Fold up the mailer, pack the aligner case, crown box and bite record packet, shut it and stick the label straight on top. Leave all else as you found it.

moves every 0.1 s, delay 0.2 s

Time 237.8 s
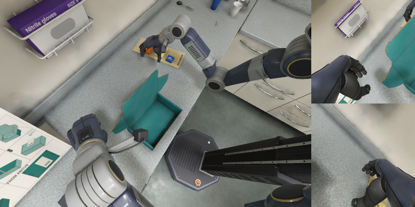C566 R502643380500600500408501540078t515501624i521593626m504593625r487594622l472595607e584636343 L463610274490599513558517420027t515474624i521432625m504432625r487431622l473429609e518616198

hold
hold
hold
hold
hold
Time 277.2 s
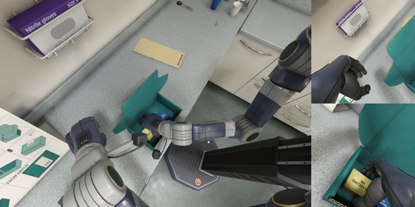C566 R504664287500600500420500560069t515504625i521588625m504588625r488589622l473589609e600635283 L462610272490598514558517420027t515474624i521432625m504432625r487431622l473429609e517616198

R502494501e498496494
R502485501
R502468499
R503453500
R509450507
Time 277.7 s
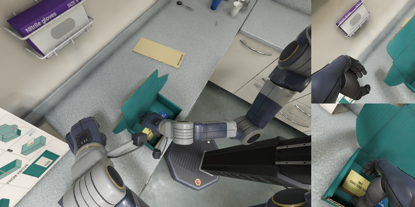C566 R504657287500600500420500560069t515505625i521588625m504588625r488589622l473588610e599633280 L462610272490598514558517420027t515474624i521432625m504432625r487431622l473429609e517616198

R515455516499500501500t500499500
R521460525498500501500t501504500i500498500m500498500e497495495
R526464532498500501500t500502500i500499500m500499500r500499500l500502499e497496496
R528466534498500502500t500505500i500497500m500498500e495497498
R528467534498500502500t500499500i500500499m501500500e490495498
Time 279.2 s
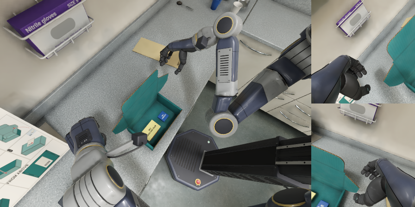C566 R522614347476591467420501560050t515515625i521580625m504581625r488579622l473581610e560613289 L462610272490598514558517420027t515474624i521432625m504432625r487431622l473429609e517616198

R488539522488501510500i500495500m500495500r500496500l500495500
R486545515488502510500t500504500i500495500m500495500r500496500l500496500
R489538509491501508500i500498500m500499500l500496500e503506503
R493526506494501505500t500508498i500496499m500498499
R497513503t500503500i500498500m500499500
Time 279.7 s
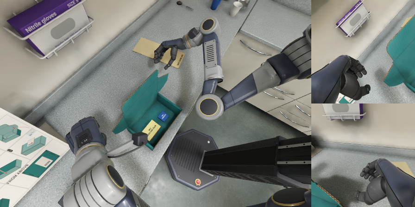C566 R514632358461576448421501561038t515520625i521573625m504574625r488573622l473577609e557614297 L463610272490598514558517420027t515474624i521432625m504432625r487431622l473429609e517616198

Rt500508498i500495499m500497499
R501500499t500497500i500501500m500499500
Rt500497500i500502500
R501500500
hold
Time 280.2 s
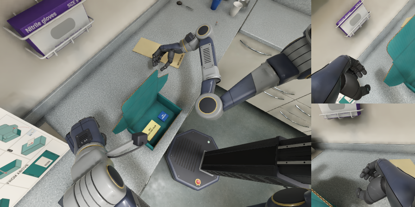C566 R513635359460575447421501561033t515523624i521571625m504572625r488573622l473575609e558614297 L463610272490598514558517420027t515474624i521432625m504432625r487431622l473429609e517616198

B499504495
B495515481
B490529464
B486540450
B485544445
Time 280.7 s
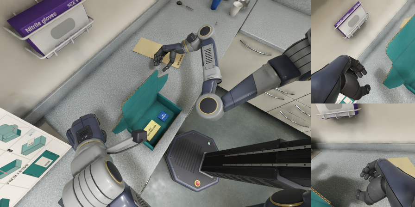C566 R518636359457574449425502566035t515522624i521572625m504572625r488573622l473575609e559614294 L463610276491599514553517417027t515474624i521432625m504432625r487431622l473429609e513616197

B486542448
B489533459
B494518476
hold
hold
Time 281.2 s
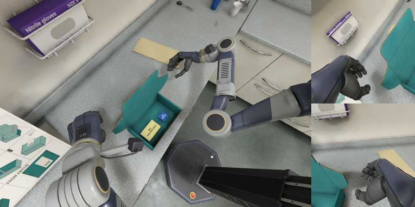C566 R531635350449575457437501577035t515522624i521572625m504572625r488573622l473575609e562614282 L463610277493598516539518410027t515474624i521432625m504432625r487431622l473429609e501616195

hold
hold
hold
hold
hold
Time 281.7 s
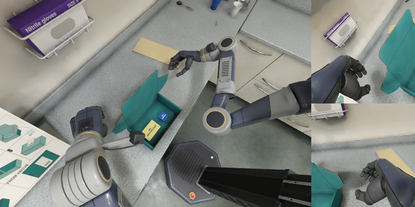C566 R532635352449575457437501577035t515522624i521572625m504572625r488573622l473575609e562614282 L464610279493598516539517410027t515474624i521432625m504432625r487431622l473429609e501616195

hold
hold
hold
Re506508501
Re517522502
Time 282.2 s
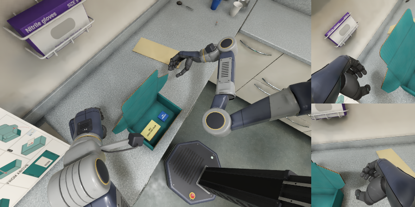C566 R532635352449575457436501577035t515522624i521572625m504572625r488573622l473575609e562614282 L464610279493599516539517410027t515474624i521432625m504432625r487431622l473429609e501616195

Re525531504
Re529531506
R502500501e530529508
Re530526510
Re530523511
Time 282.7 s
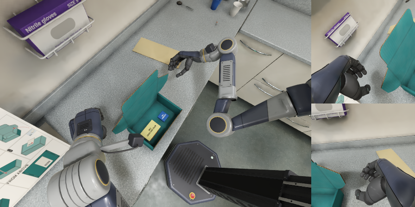C566 R532635352449575457436501577035t515522624i521572625m504572625r488573622l473575609e575629285 L464610279493598516539517410027t515474624i521432625m504432625r487431622l473429609e501616195

Re530520511
Re529517512
Re527514512
Re525511512
Re523509511
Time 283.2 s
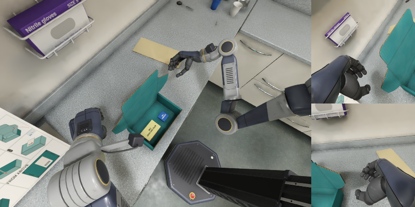C566 R532635352450575457436501577035t515522624i521572625m504572625r488573622l473575609e591639292 L464610279493598516539517410027t515474624i521432625m504432625r487431622l473429609e501616195

Re521508511
Re518506510
hold
hold
hold
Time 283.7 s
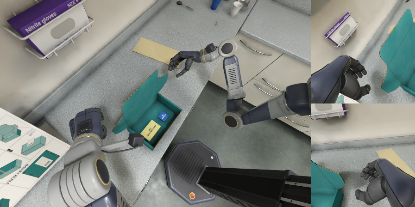C566 R532635352449575457436501577035t515522624i521572625m504572625r488573622l473575609e601643297 L464610279493598516539517410027t515474624i521432625m504432625r487431622l473429609e501616195

R496492492 L508504496499507504500
R491485485 L516509493499514508500
R490485485 L519511491499516509500
R493488489 L519511491498517509500
R497493494 L518511492498517509500
